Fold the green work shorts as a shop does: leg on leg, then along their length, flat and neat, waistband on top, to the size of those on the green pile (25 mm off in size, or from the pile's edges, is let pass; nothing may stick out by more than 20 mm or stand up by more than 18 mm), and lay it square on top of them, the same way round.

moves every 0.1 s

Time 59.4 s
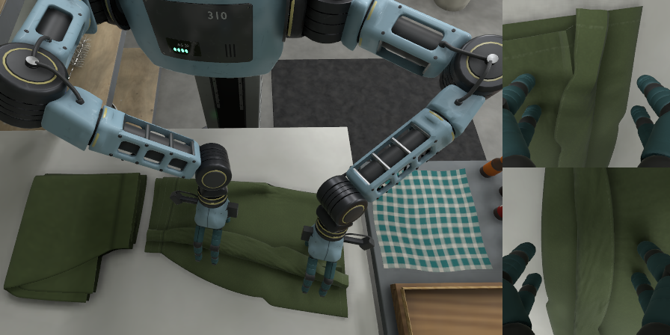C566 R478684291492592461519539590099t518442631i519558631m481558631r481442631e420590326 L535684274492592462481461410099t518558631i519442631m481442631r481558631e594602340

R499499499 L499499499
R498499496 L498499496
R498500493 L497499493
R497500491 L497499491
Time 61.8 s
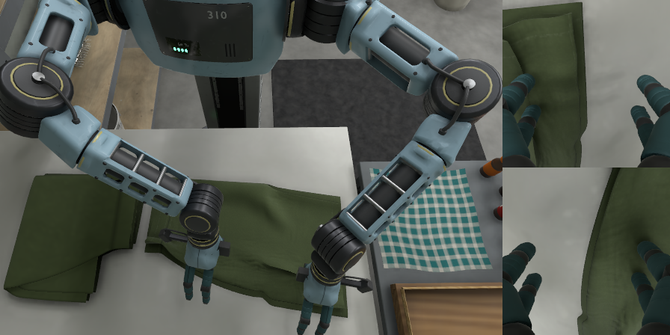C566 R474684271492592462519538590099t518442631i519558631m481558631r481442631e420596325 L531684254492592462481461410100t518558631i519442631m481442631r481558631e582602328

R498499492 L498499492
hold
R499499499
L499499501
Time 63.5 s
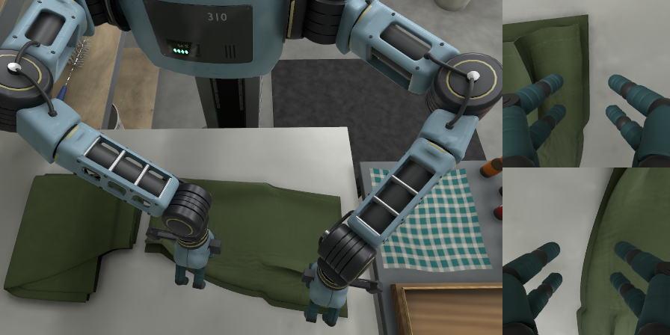C566 R470677274494596472519528594051t518467631i519535631m481533631r481466631e415593326 L534678256495596473482473406042t518528631i519470631m481470632r481530631e582599328

R490486513507501499500t500502499i500497499m500497499r500503499 L505495511507499499500t500494499i500508499m500507499r500494499
R490486515507502499500t500498500m500501500r500499500 L505497511507499499500t500499500i500501500m500502500r500499500
R489486516508502498500i500502500r500497500 L506498512507499499500i500501500m500501500r500499500
R488486518508503498500 L506499512507499499500i500499500m500499500r500501500
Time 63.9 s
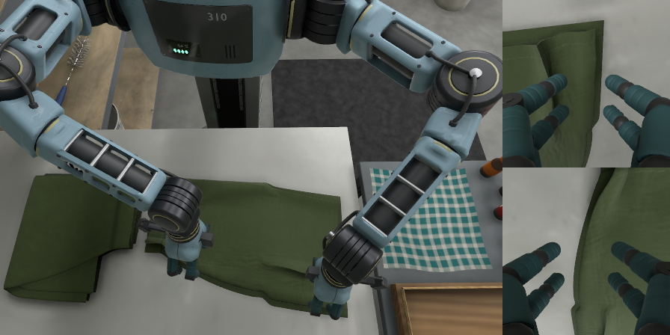C566 R467672279496598480521520596049t518467631i519532631m481532631r481467631e410590327 L536677260496598481482481404037t518526631i519474631m481473631r481527631e583599328

R487486519508503498500 L507501513507498499500i500499500
R486487521507503499500 L506502513507498499500
R486487522507503499500 L506503513507498499500
R486487522507503499500 L506504513507499499500
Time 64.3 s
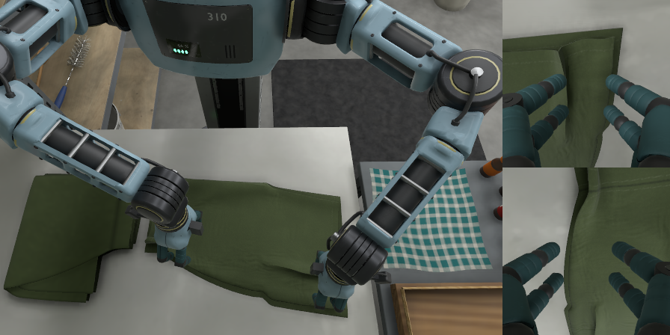C566 R464668286497599488525512596050t518467631i519533631m481533631r481467631e404587329 L539678264498599489484489402037t518527631i519473631m481473631r481527631e583599329

R486488522507502499500 L505505513506499499500
R486490522507502499500 L505505512506499499500
R486491521506502499500 L505506512505499499500
R487491520505502499500 L504506511505499499500
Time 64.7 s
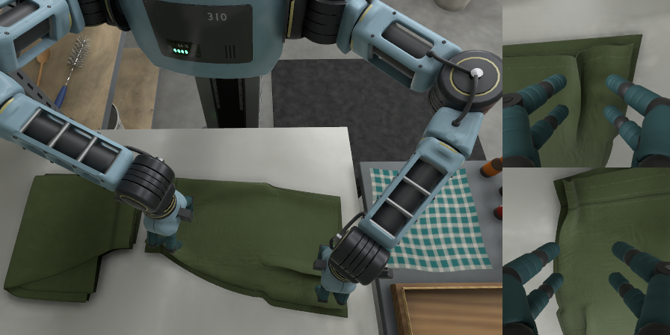C566 R459664293499600495528505596050t518467631i519533631m481533631r481467631e397585332 L541680268499600495485495401038t518527631i519473631m481473631r481527631e584600329

R489492518505502499500 L504506510504500499500
R490493516 L503506509504500499500
R493495511503501500500 L502504506
L501502504
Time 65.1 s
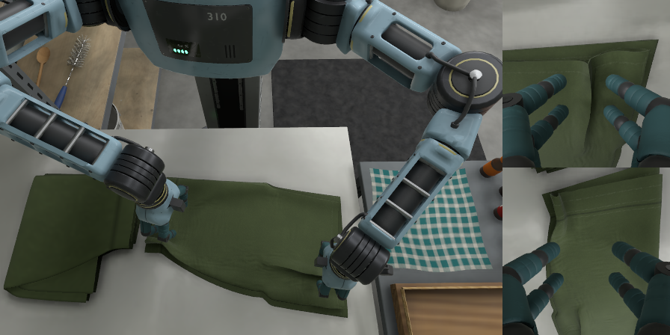C566 R457662298500600499529501596050t518467631i519533631m481533631r481467631e393584334 L542682270500600499485499401038t518527631i519473631m481473631r481527631e584600330

hold
hold
hold
R496504499499499500500 L499500500
R492508497497498500500 L499501500
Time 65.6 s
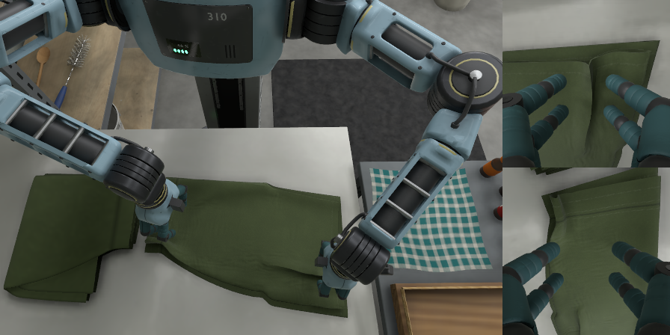C566 R457663298499600500529500596050t518467631i519533631m481533631r481467631e393584334 L543682270500600499485500401038t518527631i519473631m481473631r481527631e584600330

R488512496495497500500 L499502499
R487514495494496500500 L500503499
R485516494494495501500 L500503499
R485517494493495501500 L500504499
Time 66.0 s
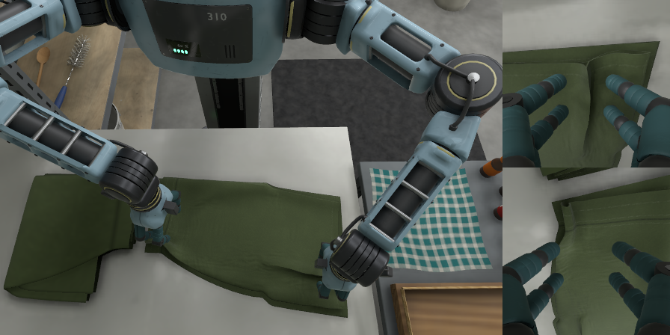C566 R452668296499600493524507597050t518467631i519533631m481533631r481467631e390586335 L543683270500600499485500401038t518527631i519473631m481473631r481527631e584601329

R485518494492495501500 L500504499
R485518494492494501500e494503502 L500505500
R486518495491494501500e495502502 L500505500
R486518496491494501500 L500505500
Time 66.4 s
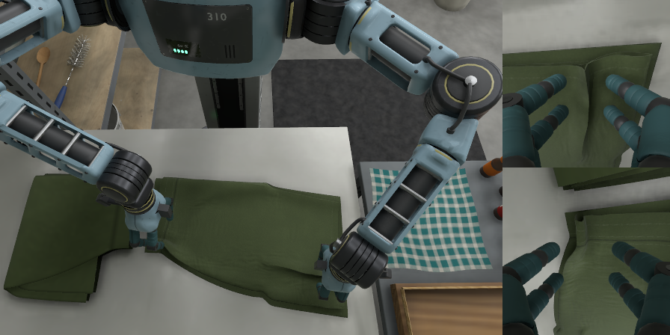C566 R447674293498599484518516597050t518467631i519533631m481533631r481467631e388587336 L543685269500600500485500401038t518527631i519473631m481473631r481527631e583602328

R488518498491494501500 L500505500500499500500
R490517499492494502500 L499505500
R492516500493495501500 L499505501
R494515501494497501500 L499505501500500500500
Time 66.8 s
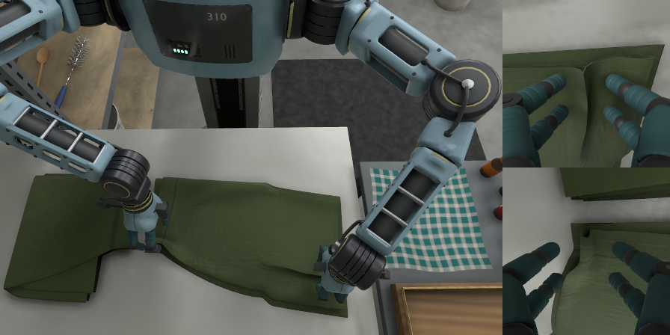C566 R444679293497597476511525596050t518467631i519533631m481533631r481467631e386588336 L543687269500600500486500401038t518527631i519473631m481473631r481527631e582602328

R495513502494498500500 L500505501
R496511502495498500500e495510500 L500504501
R496510502495498500500e495512500 L500504501
R497509501496498500500e495513500 L499503501
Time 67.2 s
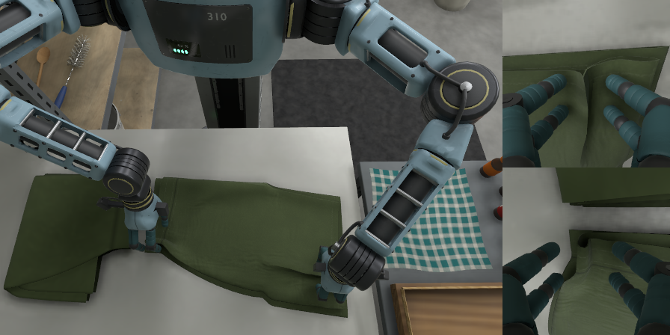C566 R443684293498595469508531595050t518467631i519533631m481533631r481467631e385591336 L543689269500600500486500401038t518527631i519473631m481473631r481527631e582603328

R497507501496499500500e496510500 L499503501
R498506501497499500500 L499502501
hold
hold
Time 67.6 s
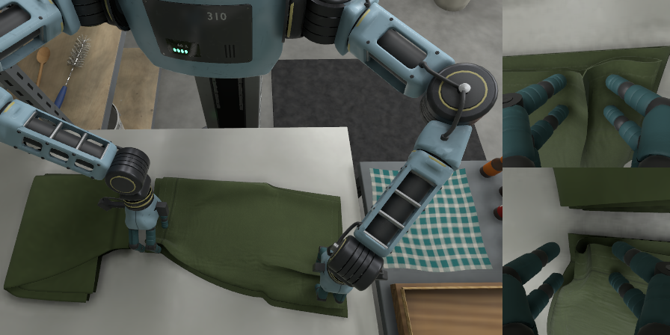C566 R442686293498594466507534594050t518467631i519533631m481533631r481467631e383593336 L543690269500600500486500401038t518527631i519473631m481473631r481527631e582603327

R500500501
hold
hold
hold
L500500501
hold
hold
hold
hold
hold
L499500501
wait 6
L500500501t501513499i500487500m500487500r500511500
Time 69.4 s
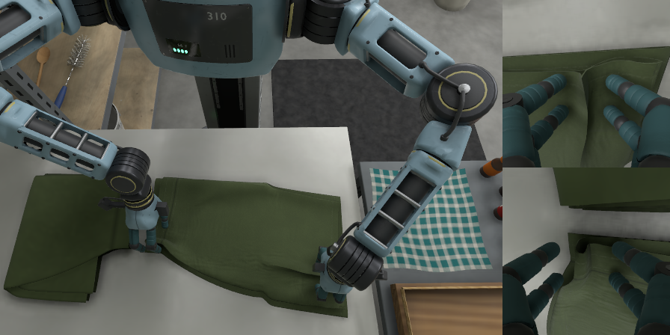C566 R442686293498594466507534594050t518467631i519533631m481533631r481467631e383593336 L543690269500600500486500401038t518527631i519473631m481473631r481527631e582604327

Lt501516499i500484500m500484500r500512500
L500500500t500516499i500488500m500484499r500512500
Lt500507500i500493500m500489499r500508500
Lt500499501i500496500r500506500
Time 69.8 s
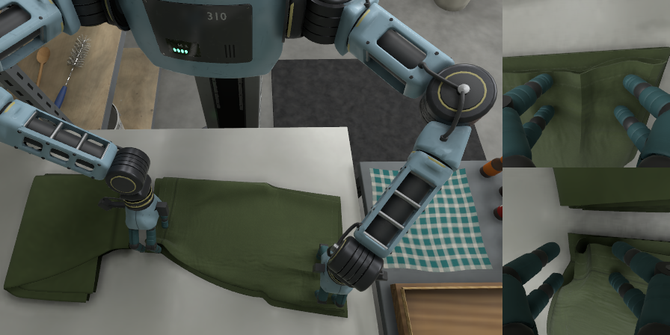C566 R442686293498594466507534594050t518467631i519533631m481533631r481467631e383593336 L543690269500600500486500401068t519544631i519459631m481456631r481540631e581604327

Lt500495500i500504500m500505500r500495499
Lt500489499i500516498m500518499r500483498
Lt500483498i500528495m500529496r500472495
Lt500483497i500527494m500528495r500474494
